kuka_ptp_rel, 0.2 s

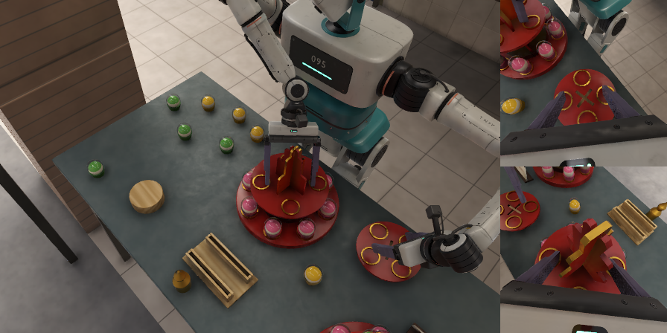R joints 136 -4 -122 121 -105 35 95, 366 106 903, 40 35 -85, 66 -75 0, 116. L joints 90 89 -96 95 -61 96 -112, 311 417 865, -25 -47 -85, -88 47 0, 90. Torso joints 293. Base. Camera 914 458 1832, -44 -40 -80, -68 73 0

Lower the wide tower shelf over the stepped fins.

R: PTP_REL {A1 0.01, A2 0.01, A3 0.02, A4 0.05, A5 -0.05, A6 0.06, A7 0.05}
R: GRIP(99.9)
